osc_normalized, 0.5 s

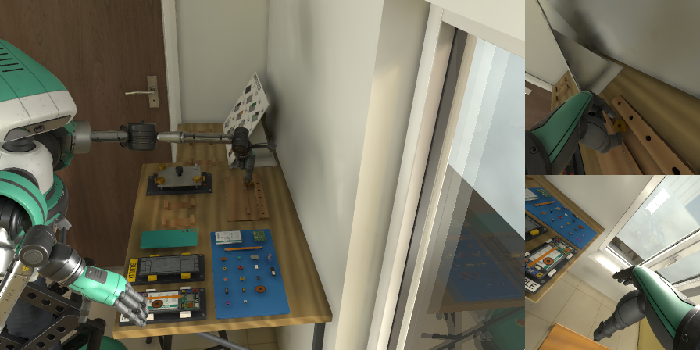R 322 -435 1029, 0 0 -100, 100 0 0, 96, tips 15 -12 123, 21 106 124, 4 106 125, -13 107 122, -28 104 102. L 688 359 892, 1 -1 -100, -25 -97 1, 19, tips 15 -23 124, 16 -70 125, 6 -44 75, -10 -41 66, -22 -39 59. Base. Camera 507 -1189 1761, 13 87 -48, 99 -13 3

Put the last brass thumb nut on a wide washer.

[0.000, 0.000, 0.000, 0.000, 0.000, 0.000, -1.00, 0.000, 0.000, 0.000, 0.000, 0.000, 0.000, 0.000, 0.000, 0.000, 0.000, 0.000, 0.000, 0.000, 0.000, 0.000, 0.003, 0.009, -0.109, 0.000, 0.000, 0.000, 0.61, 0.000, 0.000, 0.000, 0.000, 0.000, 0.000, 0.000, 0.000, 0.000, 0.000, 0.000, 0.000, 0.000, 0.000, 0.000, 0.000, 0.000, 0.000]
